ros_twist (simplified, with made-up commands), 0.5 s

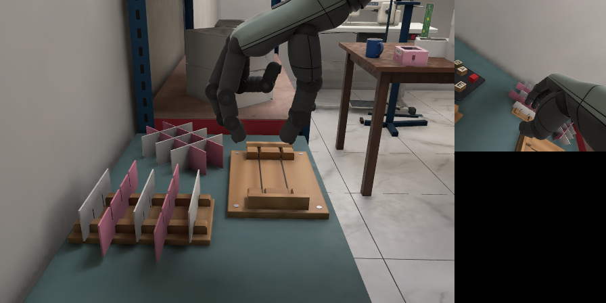R 573 115 987, 7 1 -100, 100 2 7, 40, tips 20 25 149, 31 82 150, 8 85 150, -13 49 80. Base. Camera 573 565 1147, 8 -92 -39, -100 -9 0

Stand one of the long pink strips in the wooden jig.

twist: {linear: {x: 0.071, y: -0.004, z: -0.040}, angular: {x: 0.00, y: -0.07, z: 0.02}}
gripper: {position: 0.009}
thumb: {thumb_x: 0.000, thumb_y: 0.026, thumb_z: 0.000}
index: {index_x: 0.000, index_y: -0.018, index_z: -0.001}
middle: {middle_x: 0.000, middle_y: -0.021, middle_z: 0.000}
ring: {ring_x: 0.000, ring_y: 0.000, ring_z: 0.000}
cmd_vel: {linear: {x: 0.000, y: 0.000}, angular: {z: 0.000}}
